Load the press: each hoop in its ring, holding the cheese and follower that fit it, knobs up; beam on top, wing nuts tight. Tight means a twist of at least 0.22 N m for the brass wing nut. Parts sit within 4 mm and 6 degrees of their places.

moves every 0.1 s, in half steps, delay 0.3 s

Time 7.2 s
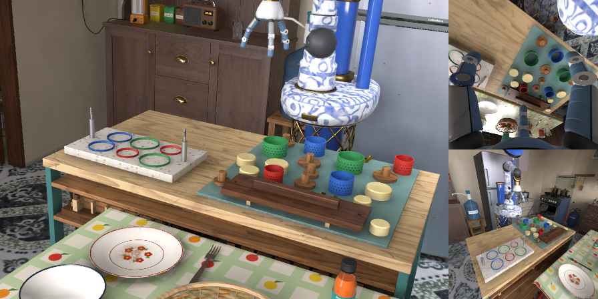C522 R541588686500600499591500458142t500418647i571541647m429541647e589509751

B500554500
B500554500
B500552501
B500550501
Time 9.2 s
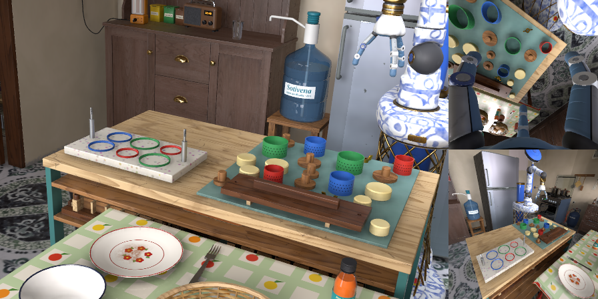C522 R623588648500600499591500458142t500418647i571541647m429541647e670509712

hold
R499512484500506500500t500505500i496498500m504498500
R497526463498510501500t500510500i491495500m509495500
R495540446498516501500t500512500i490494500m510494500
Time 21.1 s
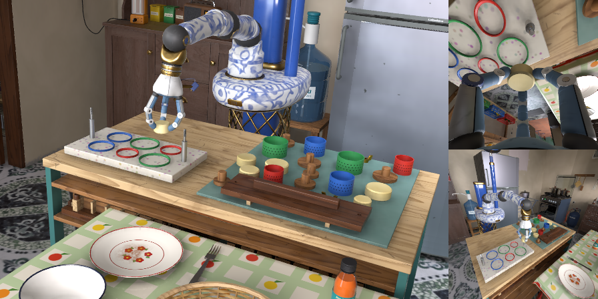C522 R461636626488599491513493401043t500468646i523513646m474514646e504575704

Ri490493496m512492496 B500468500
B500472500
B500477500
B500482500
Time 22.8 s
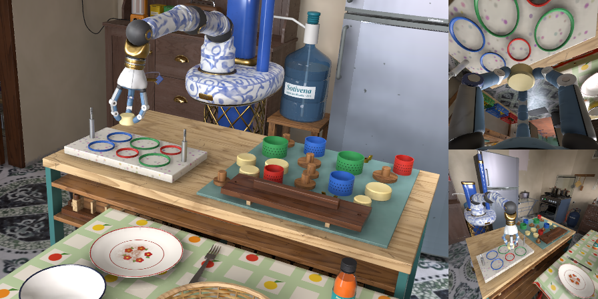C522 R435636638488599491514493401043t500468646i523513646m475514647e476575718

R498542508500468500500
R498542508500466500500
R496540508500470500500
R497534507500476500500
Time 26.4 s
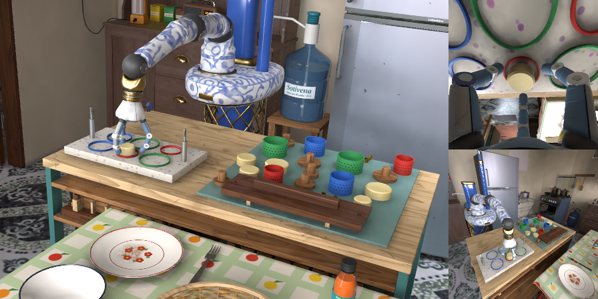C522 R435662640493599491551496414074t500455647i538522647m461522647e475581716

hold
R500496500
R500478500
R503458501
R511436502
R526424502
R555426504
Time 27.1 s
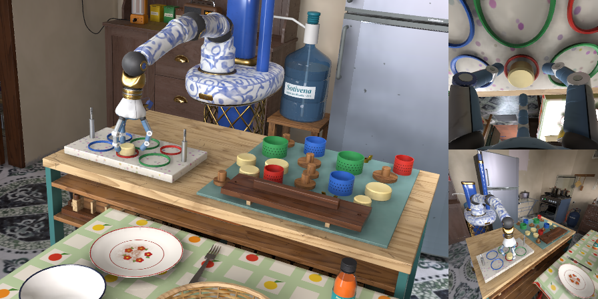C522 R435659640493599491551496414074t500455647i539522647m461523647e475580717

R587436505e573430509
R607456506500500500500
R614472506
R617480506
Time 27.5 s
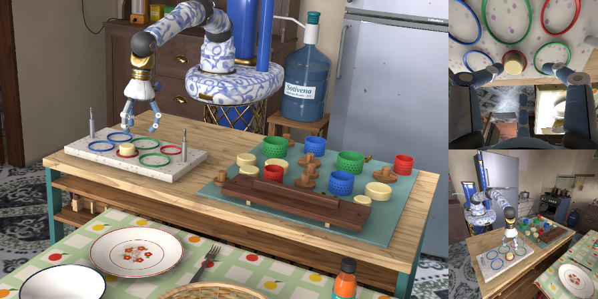C522 R444643641493599490551495414074t500455647i539522647m461523647e481568718

R617482506
R620482507
R618484508
R617482506e564486520
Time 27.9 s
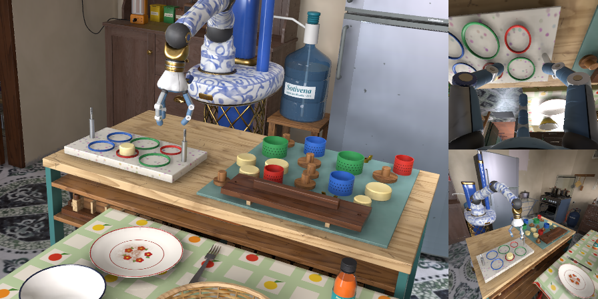C522 R469637642493599490551495414074t500455647i539522647m461523647e499555722

R618482504e565494522
R619484505
R615488508500498500500
R610510506
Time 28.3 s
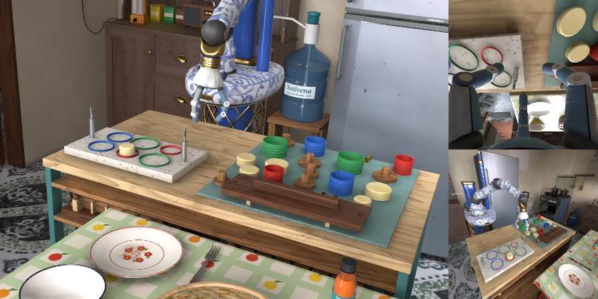C522 R496633644493599490551495414074t500455647i539522647m461523647e513550726

R600536506499500498500
R566568502
R529588500
R507586500
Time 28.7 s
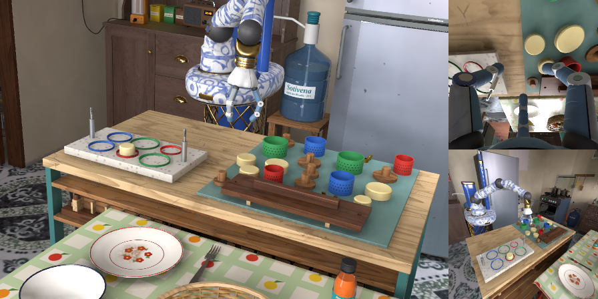C522 R521634645493599490552495415074t500455647i539522647m461523647e526550730

R500572500
R498552501e508526490
R498536501
R500520500
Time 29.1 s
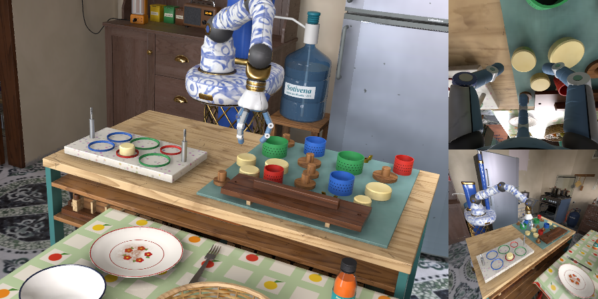C522 R527652645493599490552495415074t500455647i539522647m461523647e530558728

R500508500
hold
hold
hold
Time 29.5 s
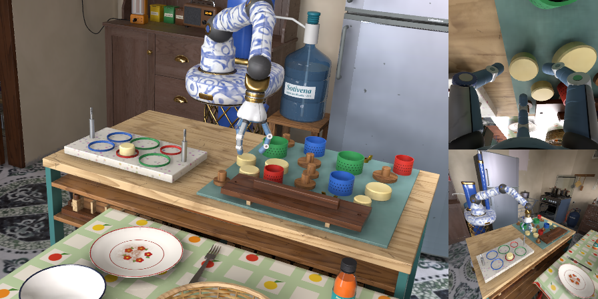C522 R527659645494599490552494415074t500455647i539522647m461523647e531562726

R500518500
R500536500
R499538498
R499530498
R500518500499500498500
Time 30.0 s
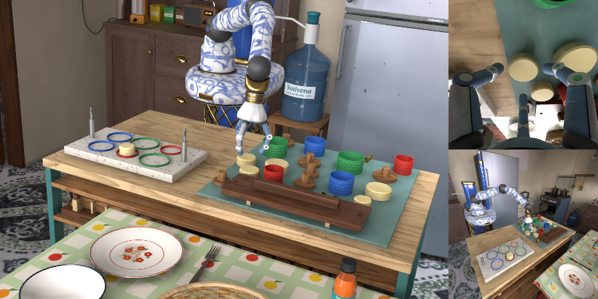C522 R527660645494599490552494415074t500455647i539522647m461523647e531563725

hold
hold
hold
Rt500503500i497499500m502498500
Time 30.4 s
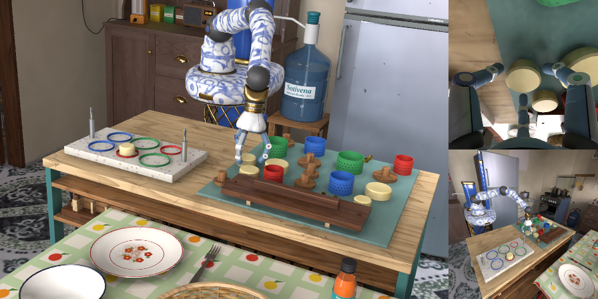C522 R527667645494599490552494415074t500455647i539522647m461523647e531567724

Rt500505500i496498500m504497500
Rt500505500i496498500
Rt500505500i496497500m505498500
Rt500505500i496497500m505498500
Rt500505500i496497500m505498500
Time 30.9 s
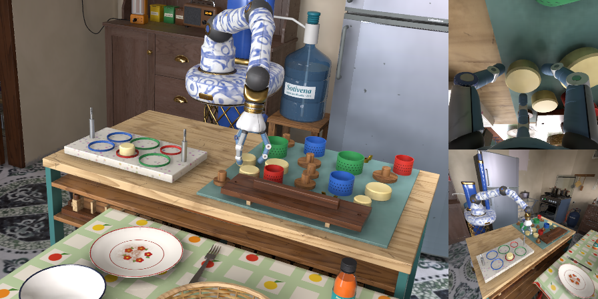C522 R527667645494599489552494415068t500458647i536521647m463521647e531567724

Rt500505500i495498500m505497500
Rt500499500i499500500m505497500
Rt500503499i496498499m504497499
Rt500507498i491494497m509495497
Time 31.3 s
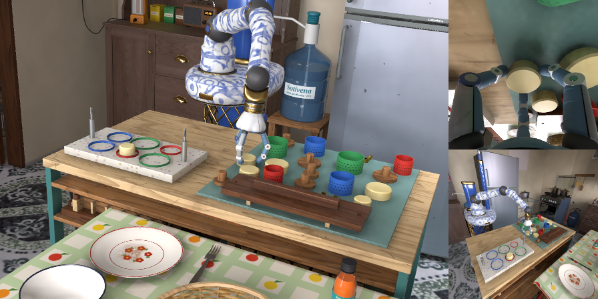C522 R527667645494599489552494415059t500463647i533519647m468519647e531567724

Rt500512497i486492496m512493496
Rm512493496
R500496500i487492496
R500476500m512493496
R500454500
R501430502500502500500
R500408500500504500500
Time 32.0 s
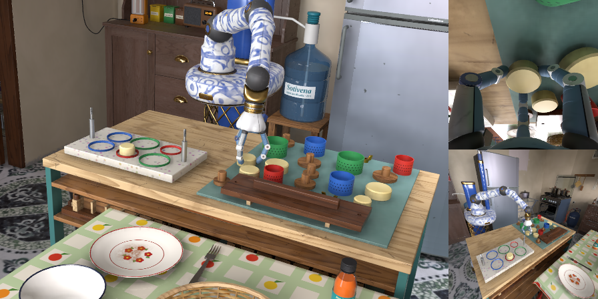C522 R527667645494599489552494415056t500464646i532518646m470517647e531567724

R496390501500504500500
R487386502500504500500e493454522
R450408504501504502500
R412442505501504502500
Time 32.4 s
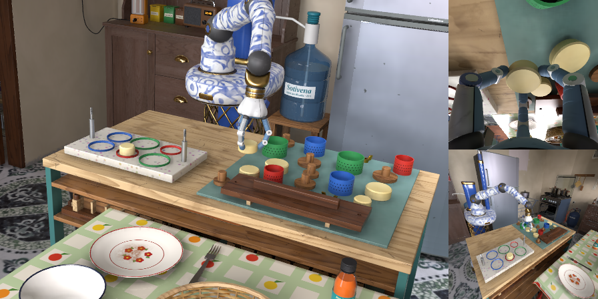C522 R528652645494599489551493414056t500464646i532518646m470517647e530559727

R388482505502504499500
R380512507502504499500
R380524507500504500500
R378526509e451504484
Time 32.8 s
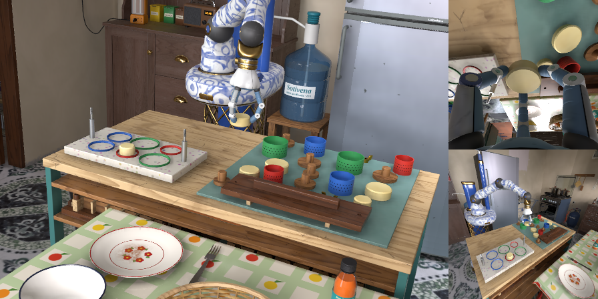C522 R517633646493599489548494413056t500464646i532518646m470517647e526549731

R378526509501504502500
R380526507
R379526506498504501500i488491496m512494496
R378526509498504501500
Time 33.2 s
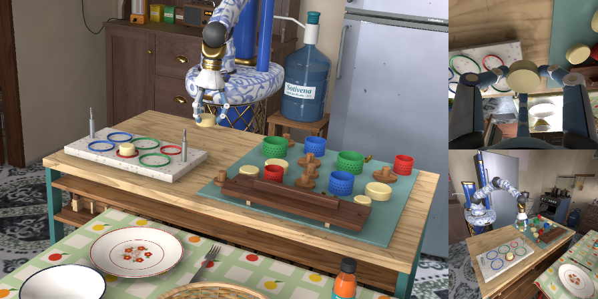C522 R490637647494599490546494411056t500464646i532518646m470517647e514548728

R378526509500504500500
R380526507500504500500e433536482
R380526507500504500500
R380526507498504501500
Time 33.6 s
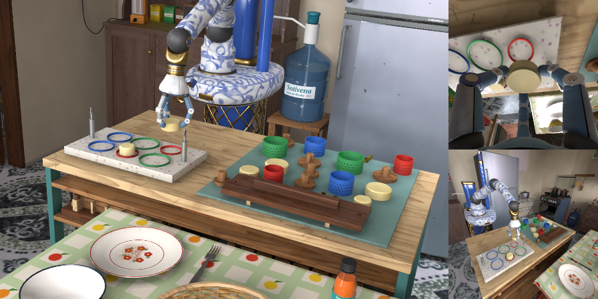C522 R463643649493599490543494410056t500464646i532518646m470518646e499551724

R385526507498504501500
R393524506498504501500
R408524506498504501500
R427524505
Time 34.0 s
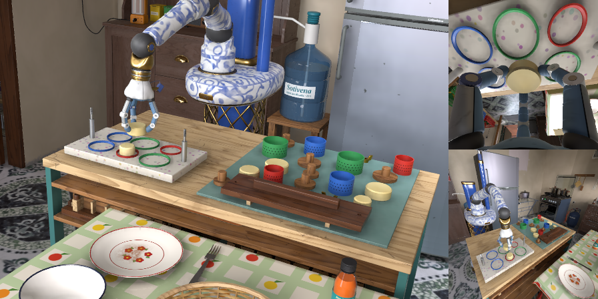C522 R436649650493599491540494409056t500464646i532517646m470518646e483561720

R452524503
R471522500
R486514500
hold
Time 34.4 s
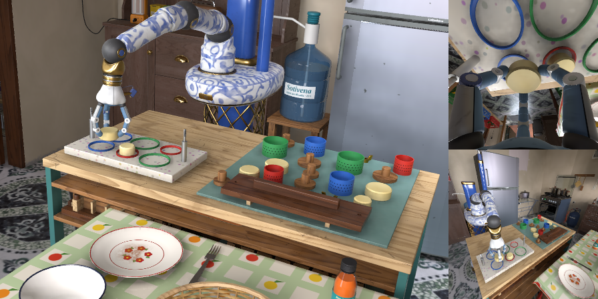C522 R416655651493599491538494408056t500464646i532517646m470518646e467573721

hold
R500498500500502500500
hold
hold
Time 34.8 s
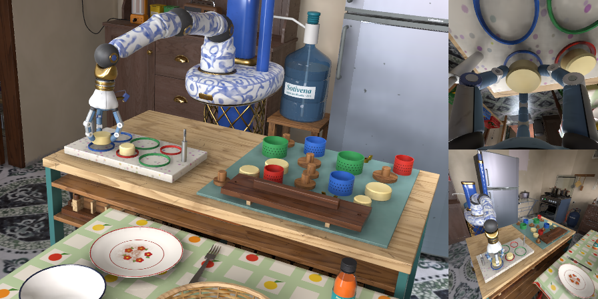C522 R411658652493599490538494408056t500464646i532517646m470518646e464578721

hold
R499508498503500501500
R498516497504500499500
R497520499505500497500
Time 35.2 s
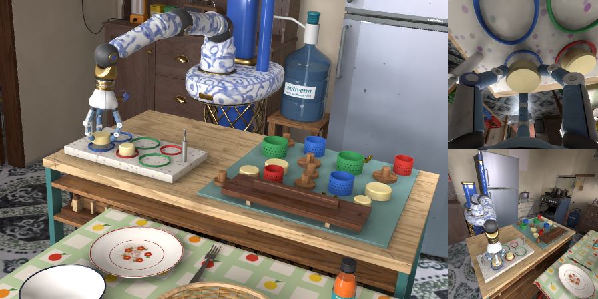C522 R411658652493599490537494407056t500464646i532517646m470518646e463578721

R498516501503500498500
hold
hold
Ri487492496m510493497
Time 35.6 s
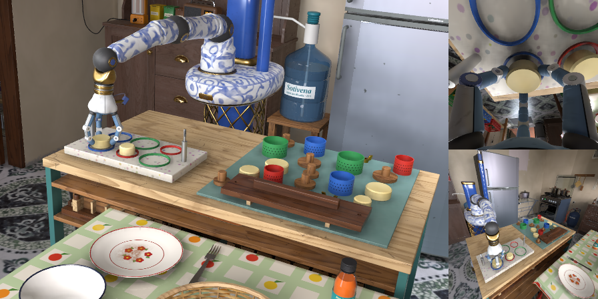C522 R411661651494600493537496407056t500464646i532517646m470518646e461584721

hold
R500500500t500508498i490494497m508495498
Rt500503499i497498499m503498499
R500500500t500499500i501500500m500501500
Rt500499500i501500500m499501500
Rt500498500i501501500m499501500
Rt500498500i502501500m498501500
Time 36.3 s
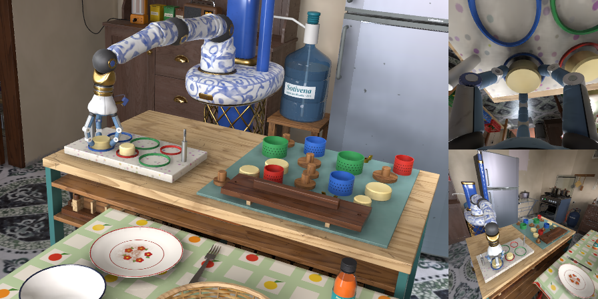C522 R411662651494600494537496407056t500463647i533518646m470518646e460586722

Rt500495500i505503500m494503500
Rt500494500i505504500m493504500
Ri503503500m494503500
Rt500498500
R500496500
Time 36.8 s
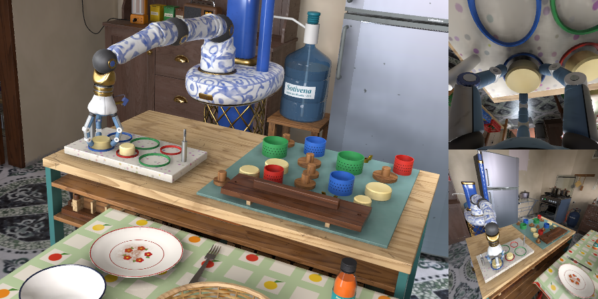C522 R411662651494600494537496407063t500460647i535519647m467519646e460586722

R500480500
R500460500
R500438500
R500424500
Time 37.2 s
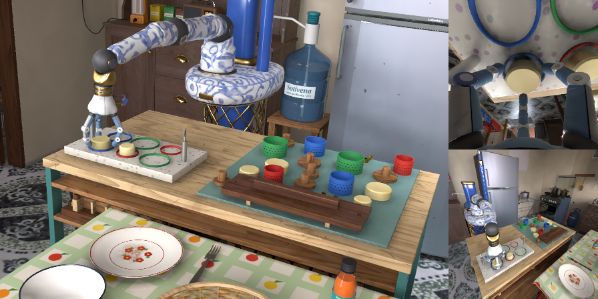C522 R411662651494600494537496407072t500456647i538522647m462522646e460586722

R500420500
R500426500
R500440500
R501456502502500499500
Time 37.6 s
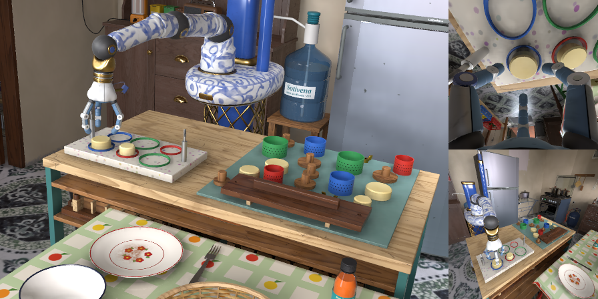C522 R411649651494600493537496407073t500456647i538522647m462522646e460580722

R501476502
hold
hold
hold
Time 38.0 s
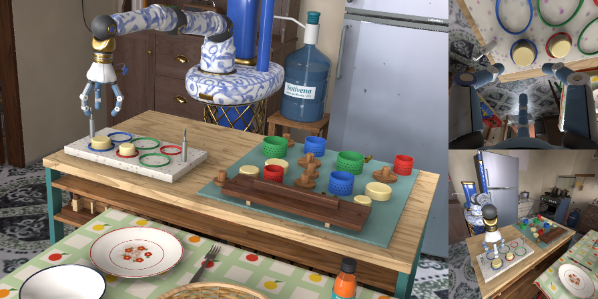C522 R411636651494600494537497407073t500456647i538522647m462522646e458578724

hold
B500503500
B500509500
B500516500
B500522500
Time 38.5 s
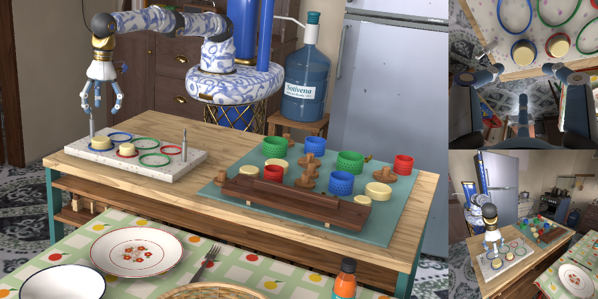C522 R411635651494600494537497407073t500456647i538522647m462522646e457580724

B500527500
B500533500
B500538500
B500542500
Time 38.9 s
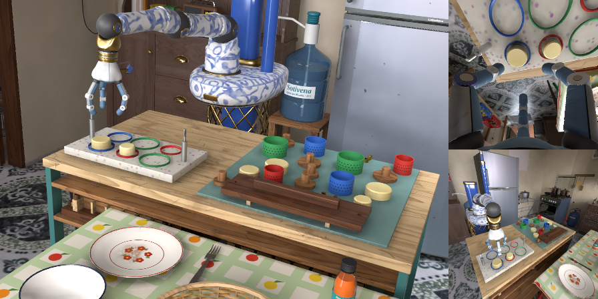C522 R417635649494600494537497407073t500456647i538522647m462522646e462580722

B500546500
B500550499
B500552499
B500554500
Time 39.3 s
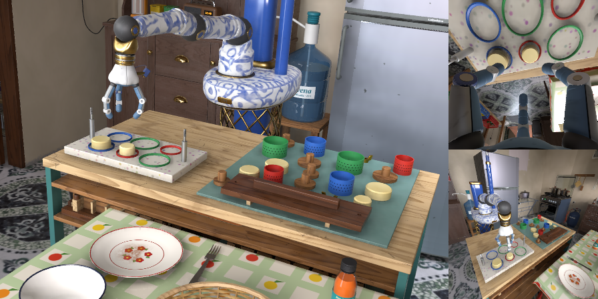C522 R432635642494600494537497407073t500456647i538522647m462522646e477580715

B500555500
B500556500
B500556500
B500555500
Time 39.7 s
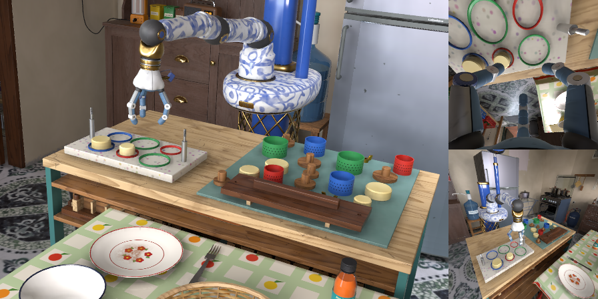C522 R452635632494600494537497407073t500456647i538522647m462522646e498580705

B500554500
B499551500
B499548500
B500544500
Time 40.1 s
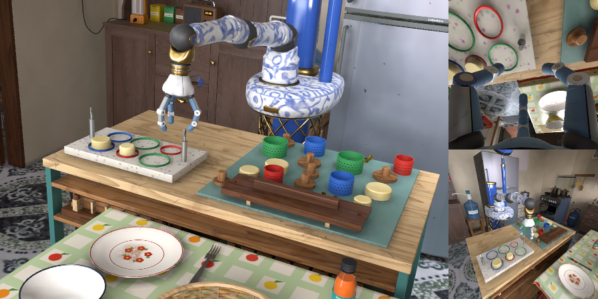C522 R475635622494600494537497407073t500456647i538522647m462522646e520580695

B501540499
B500535499
B500530500
B500524500
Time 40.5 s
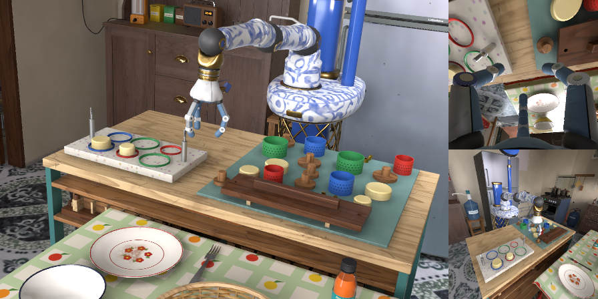C522 R494635613494600494537497407073t500456647i538522647m462522646e540580686

B500518500
B500512500
B500506500
hold
